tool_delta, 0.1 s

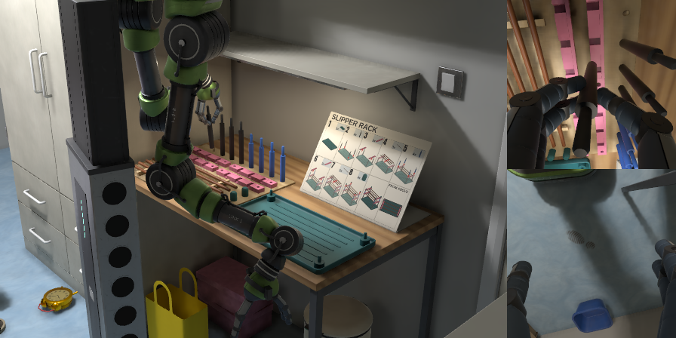R 18 1028 1407, 0 100 0, 89 0 45, 126, tips 0 -75 146, 12 74 147, -12 74 147. L -165 828 2413, 3 100 2, 84 -3 54, 8, tips 0 12 145, 12 -14 147, -12 -12 146. Base. Camera 1007, 0 39 92, 100 0 0

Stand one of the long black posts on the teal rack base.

R500500500500500500500i500500500m500500500 L425494498500499514492t500486494i500514495m500511495 B500500500
